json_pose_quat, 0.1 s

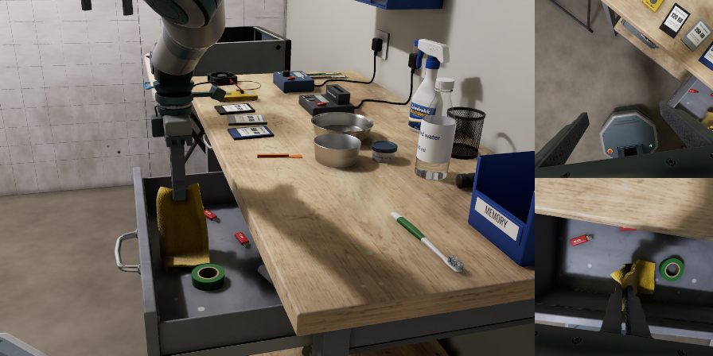R 370 -434 130, -3 -2 -100, -71 -71 3, 6. L 603 -39 432, 0 0 -100, 0 -100 0, 128. Camera -380 -1073 603, 79 46 -41, 51 -86 2
{"right": {"position": [0.370, -0.434, 0.130], "rotation": [0.013, 0.924, -0.383, -0.010], "gripper": 0.006}, "left": {"position": [0.603, -0.039, 0.432], "rotation": [0.001, -1.000, 0.000, 0.001], "gripper": 0.128}}

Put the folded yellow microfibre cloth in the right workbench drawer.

{"right": {"position": [0.397, -0.408, 0.098], "rotation": [0.049, 0.923, -0.382, -0.023], "gripper": 0.004}}
